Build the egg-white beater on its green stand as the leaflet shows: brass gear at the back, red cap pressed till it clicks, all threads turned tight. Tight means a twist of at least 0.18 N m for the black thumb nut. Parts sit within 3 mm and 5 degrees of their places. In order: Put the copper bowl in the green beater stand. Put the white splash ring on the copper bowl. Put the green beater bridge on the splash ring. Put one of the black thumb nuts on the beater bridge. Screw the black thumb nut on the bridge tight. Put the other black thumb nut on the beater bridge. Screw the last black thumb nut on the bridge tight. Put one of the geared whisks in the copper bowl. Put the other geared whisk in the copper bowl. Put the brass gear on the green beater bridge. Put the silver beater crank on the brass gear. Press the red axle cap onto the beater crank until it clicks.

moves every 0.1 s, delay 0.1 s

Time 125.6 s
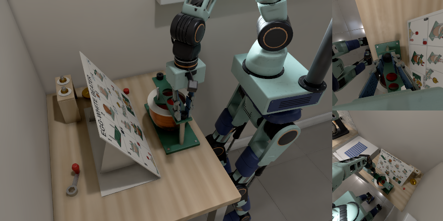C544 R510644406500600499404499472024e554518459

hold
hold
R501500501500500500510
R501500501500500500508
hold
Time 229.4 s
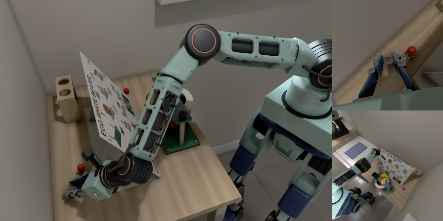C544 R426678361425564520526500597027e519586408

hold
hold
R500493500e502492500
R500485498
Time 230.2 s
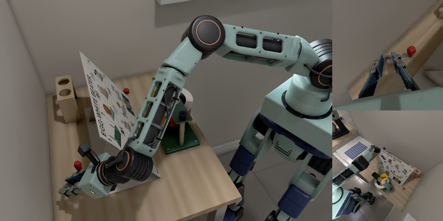C544 R427664354425564520526500597027e521578406

R508450482
R508449491
R508447500500499500500
R508447507500498500500
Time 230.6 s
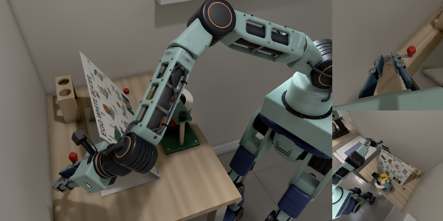C544 R431642349425564519525501597027e526565406

R509449513500496499500
R509451517500495498500
R511453522500494498500
R514455526500493498500
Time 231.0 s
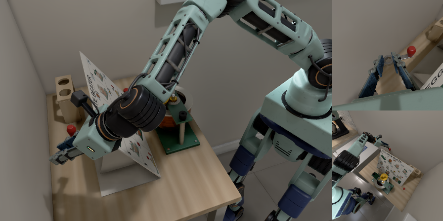C544 R435620356425565513518500598027e534551418

R517459531500491497500
R520466534500490497500
R524474537500490497500
R529481540500490497500
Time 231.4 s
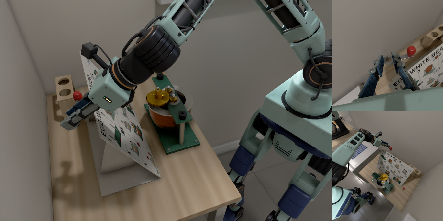C544 R444605371426568503504500600027e549538436

R531491542500490497500
R532500543500490497500
R532507541500491497500
R533512541501491497500
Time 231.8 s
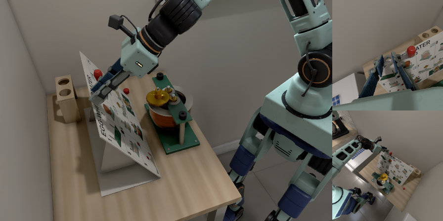C544 R458604388429570492489500599027e569533453

R532516541501491497500
R531520540500492497500
R530522539500492497500e532522542
R529523539500492497500e532527541
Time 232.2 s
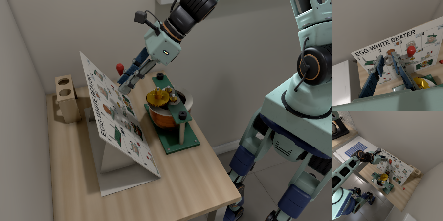C544 R472612405433573484476499597027e585538470

R529524540500493497500e534528537
R528524538501495498500e535527531
R527523537501496499500
R524520534
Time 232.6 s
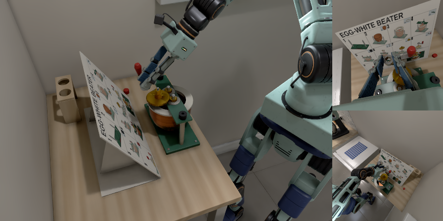C544 R485622422437574479468499595027e600550484

R517515526500499499500
R511509517
R504504507
hold
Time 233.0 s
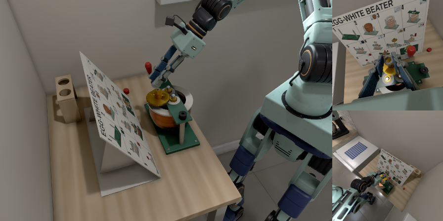C544 R490627430437575478467500594027e608555488

R500500500
hold
hold
R500504500
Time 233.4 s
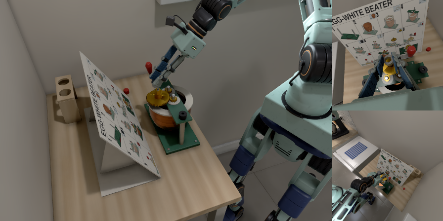C544 R490627431437575479467499594027e608555488

R500508500
R501508500
R501507500
R500506500
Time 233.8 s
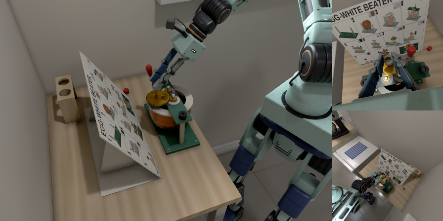C544 R490630431437575479467499594027e607555488

R500505500
R500504500
R500502500
R501501500
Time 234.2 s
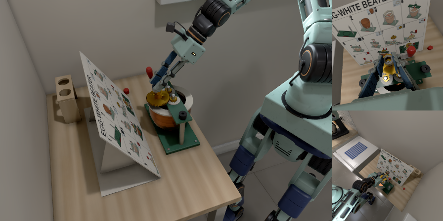C544 R490632430437575479467499594027e607555488

R502501500
R503501500
R503501500500500499500
R504501499
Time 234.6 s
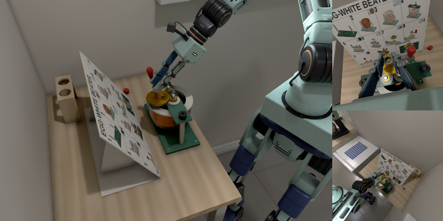C544 R491632430437575478467500594027e608555488

R504502499
R503502500500500501500
R502503500499499502500
R502503501498500503500
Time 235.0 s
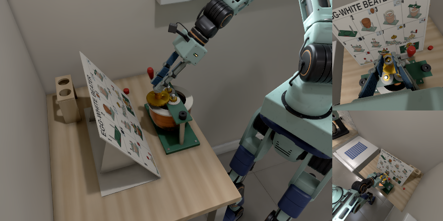C544 R491633430436573478467499594027e609556489

R501502501498500504500
R501501501499500503500
hold
hold
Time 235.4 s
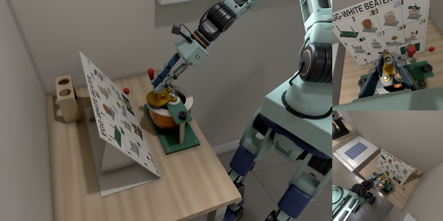C544 R492633430433570476467500594027e611558490

R500501501499500503500
R501503501498500506500
R501504501498500505500
R501505501499500503500
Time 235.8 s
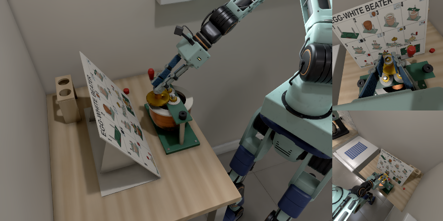C544 R492634431429565475467500594027e613562492

R500505500
R500504500500501501500
R500503500
hold
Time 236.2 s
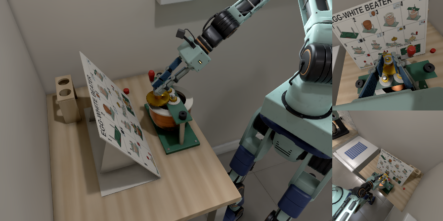C544 R492636431427564475468500595027e614565493

hold
R500501500500500500513
hold
hold
hold
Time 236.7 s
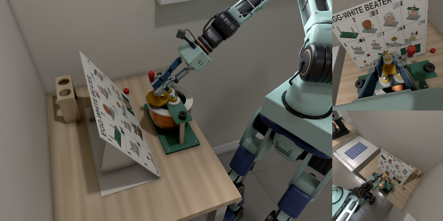C544 R492636431427564475468500595039e614566494

hold
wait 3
R500493500
R499485500
R495480500501500498500
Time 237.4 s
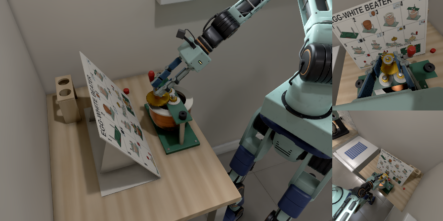C544 R492634431427564475468500595040e614562492

R487478501501500496500e490473486
R473481505503502492500e471478488
R463489511504505488503e454485490
R461499518501511484500e449491490
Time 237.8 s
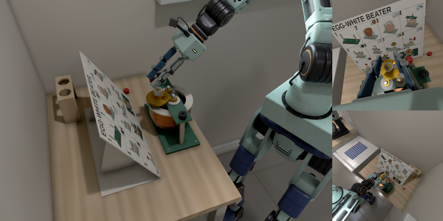C544 R484626432433571479470500595040e603553486

R467510526496518483504
R475518534493524484500
R480524539492528484500
R483529542492530485500
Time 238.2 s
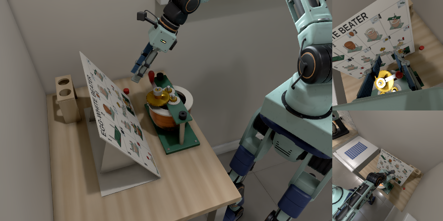C544 R471631445448585490499511599044e584553483

R487531542494530487500
R490533544495531487500
R492533543496532488503
R492534541498533488500
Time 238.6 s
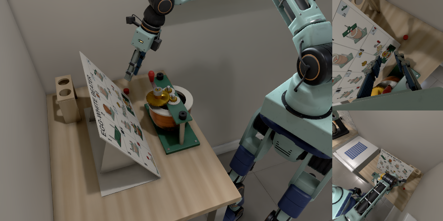C544 R465644463465594500545517587044e571558480

R492533537500532489500
R490534532501534490500
R488533527502534492500
R485533520503532493500
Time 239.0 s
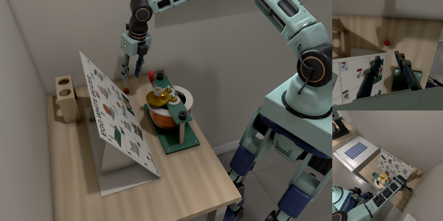C544 R461659478483598510583508555047e555567475

R482532514504529494500
R484525505504519497500
R488517499503509499500
R494507498501503501500
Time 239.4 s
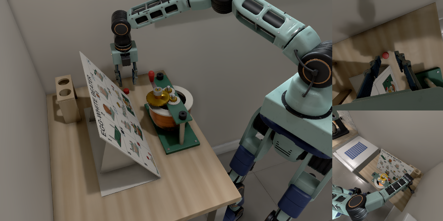C544 R454670482496598517598500522047e541578467

hold
hold
hold
hold
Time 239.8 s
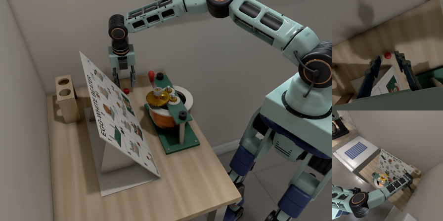C544 R454671482495598518598501521047e541579467

hold
R500505500
R500510500
R500515500
R499515500
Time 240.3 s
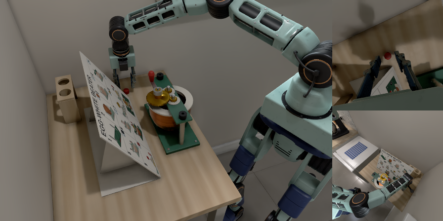C544 R453674482495598518598501521047e541581467

R499512500
R500508500
R501505500
hold
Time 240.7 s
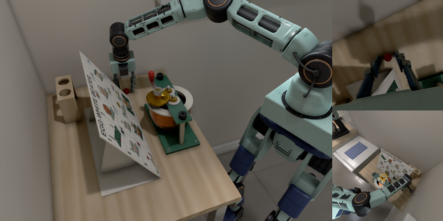C544 R453679482495598518598501521047e540583467

hold
R500499500500500500460
R500499500500500500460
R500500500500500500460
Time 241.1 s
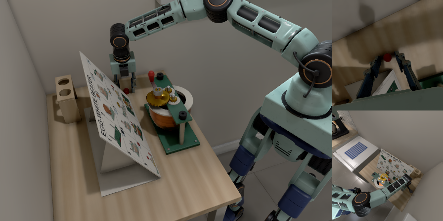C544 R453679482495598518598501521043e540583467

R500500500500500500462
hold
hold
hold
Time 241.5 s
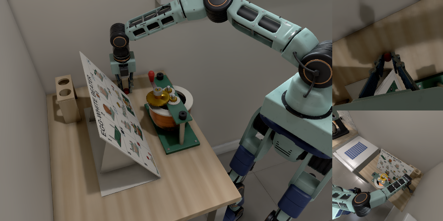C544 R453679482495598518598501521024e540583467

hold
R500493500
R501485500
R508475499
R515468495
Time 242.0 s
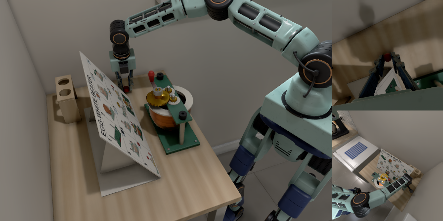C544 R455673482495598518598501521024e542578468

R517463484500498499500
R514461472500495499500
R509462464500493499500
R506463460499491499500e508471488
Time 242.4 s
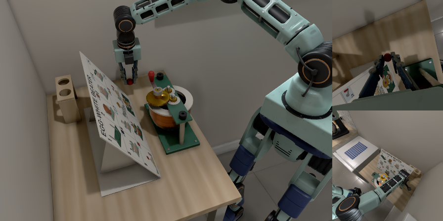C544 R461657471494598518596501527024e549564468

R505465459499490499500
R505466458499490500500
R507466457500491500500
R509467458500492499500
